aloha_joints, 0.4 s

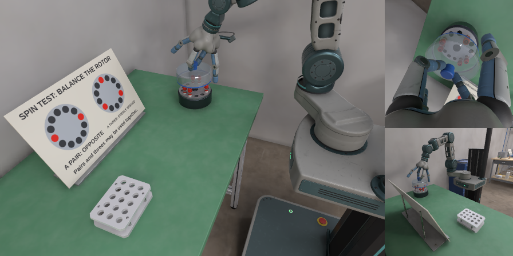R joints 54 -60 3 114 7 40 -82, 582 -121 165, 41 -5 -91, 12 99 0, 25, tips 0 -23 156, 99 0 156, 0 22 157, -98 0 155. Torso joints 588. Camera 218 687 610, 33 -68 -65, -91 -40 -4
[0.940, -1.055, 0.047, 1.988, 0.128, 0.694, -1.434, 0.16, 0.000, -0.023, 0.156, 0.099, 0.000, 0.156, 0.000, 0.022, 0.157, -0.098, 0.000, 0.155, 0.588]

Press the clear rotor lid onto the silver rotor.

[0.944, -1.048, 0.056, 1.996, 0.124, 0.676, -1.432, 0.07, 0.000, -0.005, 0.148, 0.098, 0.000, 0.156, 0.000, -0.006, 0.140, -0.098, 0.000, 0.156, 0.588]
